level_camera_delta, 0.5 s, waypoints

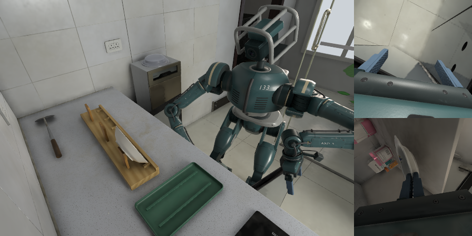R 5 966 636, -31 56 -77, 48 79 38, 4. L 467 715 523, 25 94 -23, -64 -2 -77, 110. Base. Camera 1057, -2 58 81, 100 3 0

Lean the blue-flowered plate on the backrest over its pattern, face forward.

R586387603546504455496 L500500500 B500500500
